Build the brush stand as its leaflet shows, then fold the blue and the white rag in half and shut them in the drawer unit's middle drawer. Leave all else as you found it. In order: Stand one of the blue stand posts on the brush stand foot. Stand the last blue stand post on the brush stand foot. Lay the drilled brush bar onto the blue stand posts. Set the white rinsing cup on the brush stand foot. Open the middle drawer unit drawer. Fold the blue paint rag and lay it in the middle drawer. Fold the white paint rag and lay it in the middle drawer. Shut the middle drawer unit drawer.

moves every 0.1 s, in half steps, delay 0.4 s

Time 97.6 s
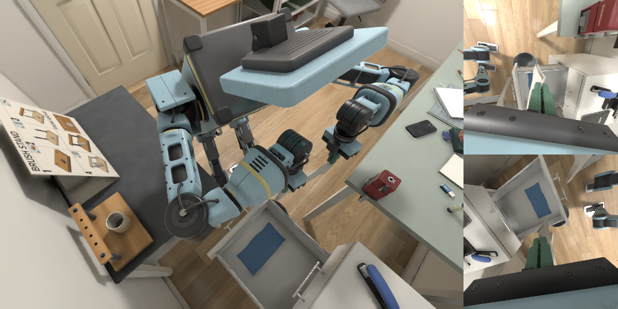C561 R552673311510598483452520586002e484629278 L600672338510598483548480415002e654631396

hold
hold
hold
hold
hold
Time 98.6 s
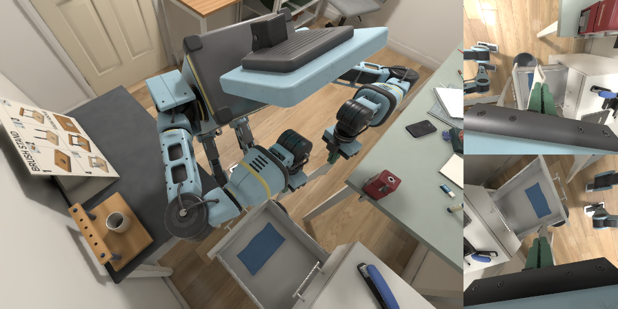C561 R552673311510598483452520586002e484629278 L600672338510598483548480415002e654631396

hold
R482528484499496504500 L480528490502496501500
R465556467499494507500 L459556478503494502500
R456572456501492508500 L447572471505492504500
R453576453500492510500 L442574470505490504500
R452578455499492512500 L441578472505490504500
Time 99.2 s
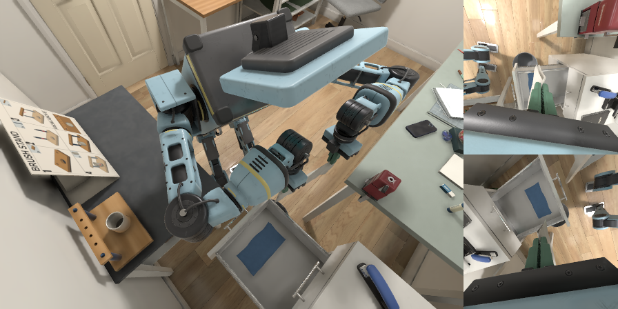C561 R552673311510598483452520586002e484629278 L600672338510598483548480415002e654631396

R452578455499492512500 L442578470503490502500
R451578452499492512500e449526501 L442578470503490502500e459542445
R451578452498492509500e448522502 L442578470505490504500
R450578453498492509500 L441578472505490504500
R450578453499490512500 L442578470505490504500
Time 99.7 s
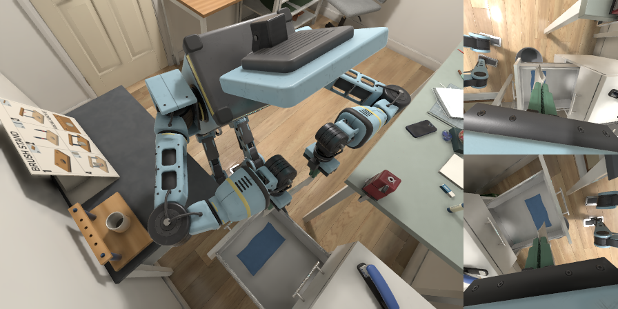C561 R541691300502599483445515582002e470639276 L586690331508599488555485418002e646641380

R452580455499490512500 L444580471505490504500
R455582457499492512500 L450584473505490504500
R461586462498494509500 L456588478502492504500
R471590469499494507500e494530508 L465592483502494501500
R479596478e504532508 L477598487502496501500
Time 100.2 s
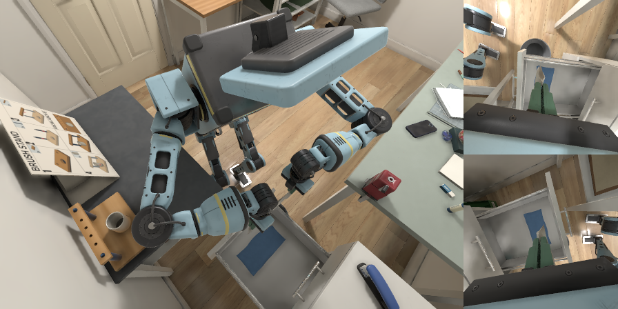C561 R527713288494598483437510577002e457646277 L570712323506600493563491423002e633654366

R487600485 L488600493
R493602492497500500500 L497600498e472540506
R498602496 L502604501
R502602497 L504604501498500499500
R505600494497502498500 L510602497
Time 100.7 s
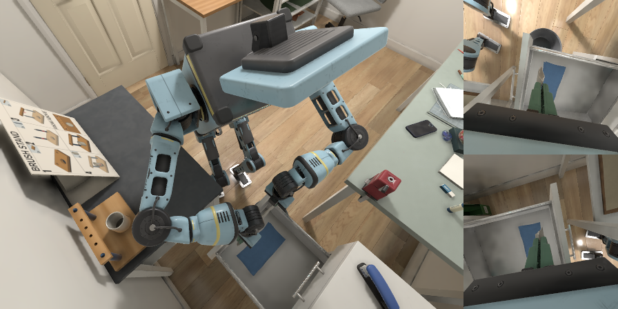C561 R518737279488598483431504573002e454655279 L558737317503600496568495427002e620669361

R519594479494502495500 L524596483495500494500
R534588463489500491500 L539588467490500490500e463526499
R547578450487500490500 L551580454489500489500
R553570445487502487500 L559572444487500487500
R553562445485502486500e565536533 L557564446487498487500
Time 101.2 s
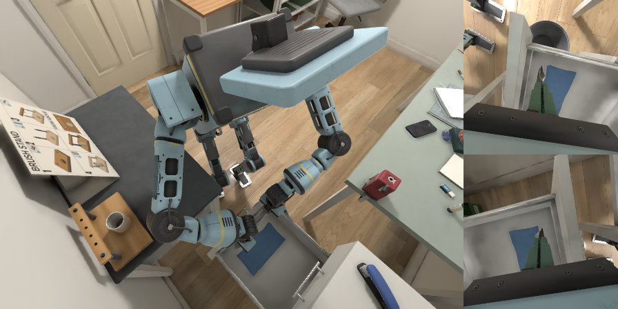C561 R517765278488598481431505573002e459669284 L558764316503600496568495427002e611681364

R549558447486502489500 L555560449487498487500
R542544456491500493500 L545546459492500491500
R528530471 L534530473
R516514482497502498500 L522514484
hold
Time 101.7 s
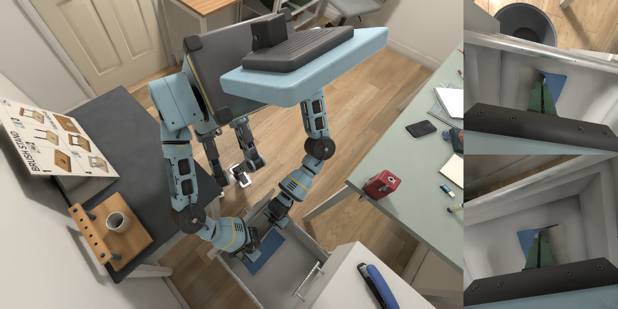C561 R529787265497596472433519571002e475682293 L569785303513598486567481429002e598687363

hold
hold
R501498498500502500534 L507500501501500498534
hold
R504496498
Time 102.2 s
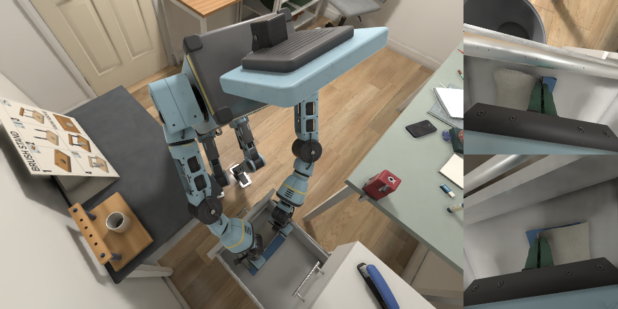C561 R535794258501595468433525570002e486687300 L576793297516597482566476429002e587690362

hold
hold
hold
R502500501
hold
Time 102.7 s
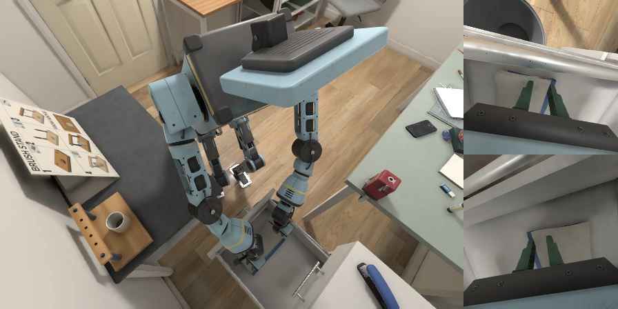C561 R535794258500595468434524571030e486687300 L576793297517597482566475429036e587690362

L500498500
R499480502 L499476502
R498452503502500501500 L496446505503500502500
R495428504503498502500 L493422509505500504500e582462496
R495412506505498504500 L488406516504500505500e583454494
R492406507504500505500 L482408529501500506464
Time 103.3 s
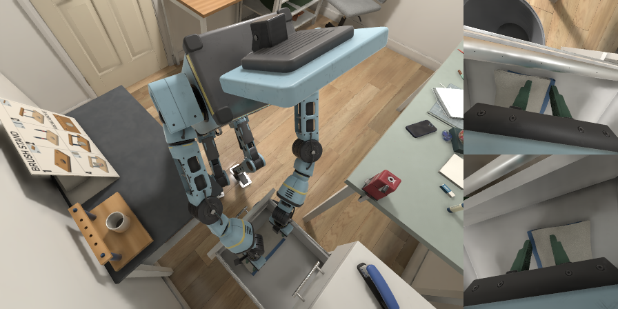C561 R535793258500595468434524571036e486687300 L576792297517597482566475429036e587690362

R495408506505500504500e467444461 L472422546494502505500
R495412506506500505500e473446466 L462438562488504503500
R494408505506500505500e475446470 L455446571483504502500
R494404505506500505500 L450452577483504502500
R495402504505500506500 L449456582483504502500
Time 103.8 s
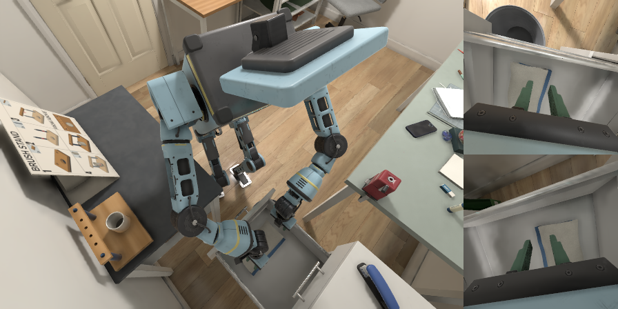C561 R534772260498595470433521571036e474676288 L573770302513598483567478429024e608680362

R496404505505500506500 L449456582480504502500
R496406505506500505500 L449458582480504502500e507518523
R496418505505500504500 L451472576480504500500e492524517
R498438503505500504500 L459498559477502490500e472538513
R499462502 L467526545475502483500e451548510
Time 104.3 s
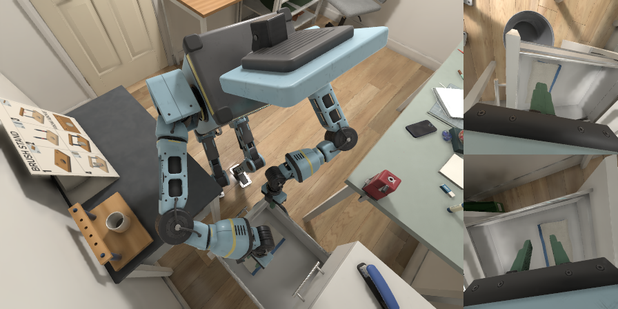C561 R532746261494596474432515572036e467661281 L560756322510594467564468430000e620679370

R500484500 L474548530474502478500e441550510
R500496500 L481552521476500479500e441546510
L486540515482500484500
L491526508489500489500
L496512505
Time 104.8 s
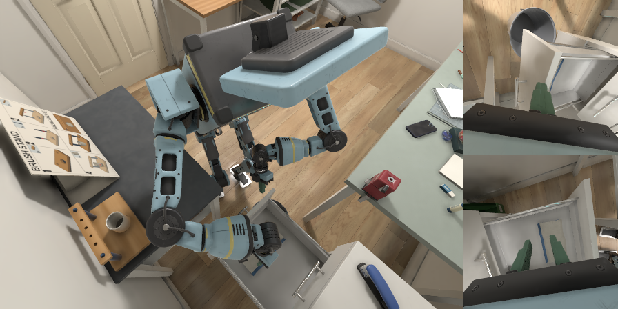C561 R532729262491597478432510572036e464652278 L549755338516583447559449437000e616688375

hold
hold
hold
L515504484
L529508469
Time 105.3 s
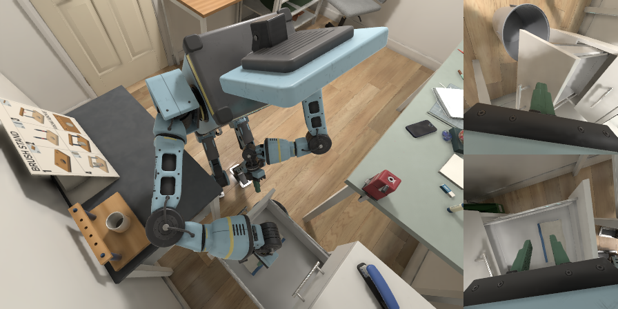C561 R532729262491597478432510572036e464651278 L546763341525574438552435445000e605696377

L539510460
L541508454e526478490
L554506441497500498500e529470485
L572506424494500495500e532466485
L576504419494500495500e531466486
L574502421495500496500e528470487
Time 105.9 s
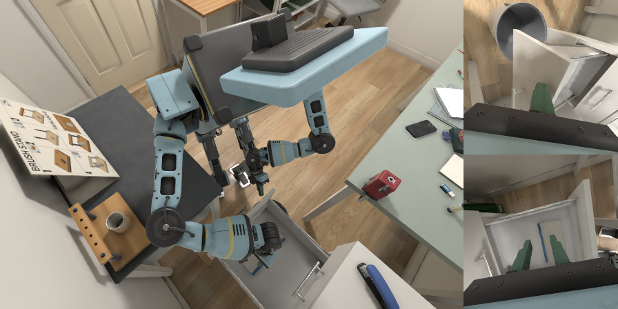C561 R532729262491597478432510572036e464651278 L552764336525574438552435444000e609694377

L573500423496500495500e524472488
L575498424495500494500e519474489
L575498424494498495500e513476487
L573498423494498495500e508478486
L573498423495500494500e504482485
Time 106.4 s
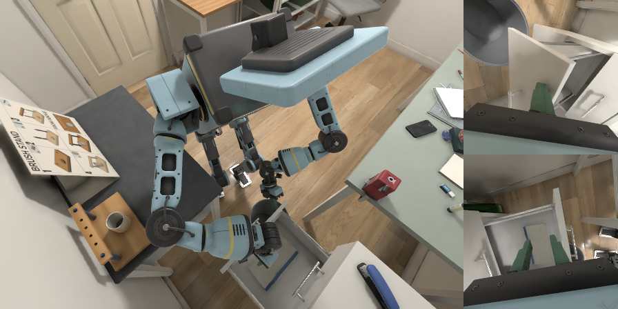C561 R532729262491597478432510572036e464651278 L568765318527571435550432447000e616686373

L573500423495500494500e499484484
L573498423494500495500e495488484
L572498424494500495500e488492483
L572498424494498495500e482496481
L569500427495498494500e475500480
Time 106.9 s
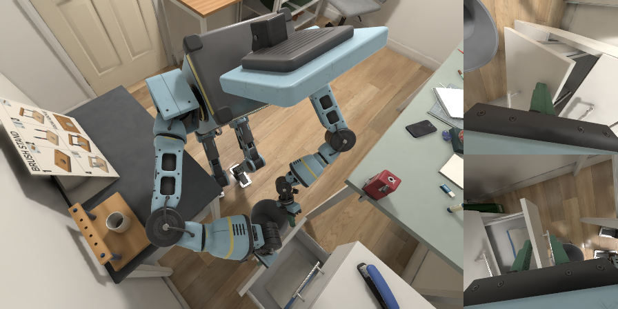C561 R532729262491597478432510572036e464651278 L588765297530567432547428449000e620679370

L560500436495500494500e469504481
L552500447e468504483
L537500463498500499500
L525500474
L518500481
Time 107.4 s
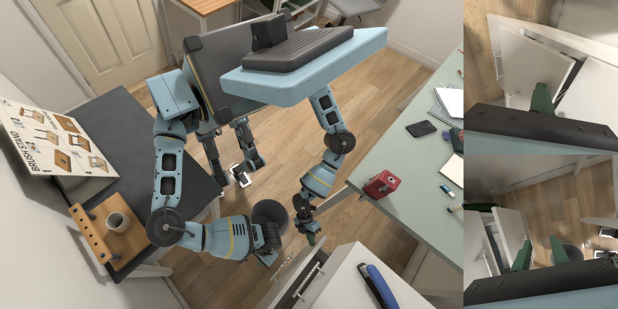C561 R532729262491597478432510572036e464651277 L607765276533562429544423453000e616678365

L515500484
L507500491
hold
hold
L491486508502500501540
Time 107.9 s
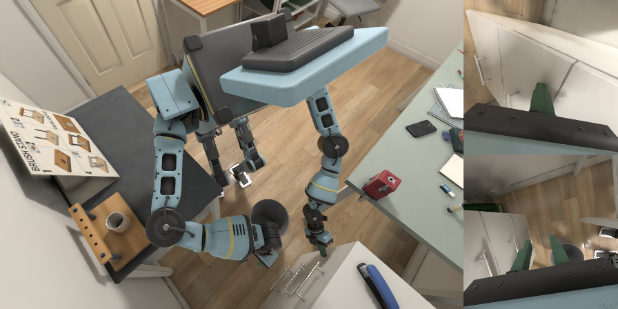C561 R532729262491597478432510572036e464651278 L617765266534560428543422454000e609679361

L473470528505500506540
L453462547510500510540e565452510
L446454559513500510536e563448511
L442450564513502510500e556452513
L444452563511500511500e543458513
